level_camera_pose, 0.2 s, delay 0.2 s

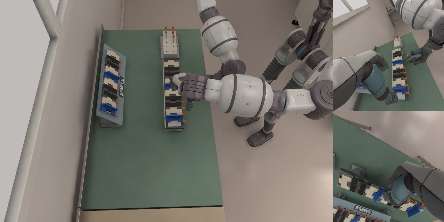R 132 1181 882, -98 20 5, 20 98 -8, 9, tips 21 37 153, 23 78 154, 8 54 93. L 80 1013 699, 0 100 0, 39 0 -92, 94, tips 21 0 153, 30 -115 155, 6 -115 155. Base. Camera 1282, 1 85 53, 100 -1 0
R533795471402520505520598492009t500500500i500500500m500500500 L520753425500600500539500408094t500500500i500500500m500500500 B500500500

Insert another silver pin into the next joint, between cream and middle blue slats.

R529793489412545514541588476010t499500500m500499500 L520753425500600500539500408095m500499500
